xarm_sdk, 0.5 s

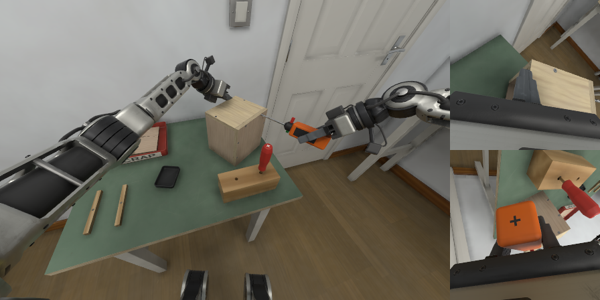R 488 -228 168, 24 64 -73, -74 61 29, 42. L 701 15 180, 49 -59 -64, -62 -75 21, 0. Base. Head 3 46. Camera 121 4 476, 70 3 -72, 5 -100 0
right.set_servo_cartesian([487.8, -228.1, 168.2, 158.3, 38.3, -143.3])
right.set_gripper_position(323)
left.set_servo_cartesian([700.6, 15.3, 180.2, 161.7, -47.4, -25.9])
left.set_gripper_position(0)
base.move(0.0, 0.0, 0.0)
head.move(2.8, 45.7)

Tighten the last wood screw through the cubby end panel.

right.set_servo_cartesian([495.8, -215.1, 173.1, 157.5, 39.7, -143.8])
right.set_gripper_position(246)
left.set_servo_cartesian([692.0, -2.7, 182.2, 159.2, -47.2, -25.9])
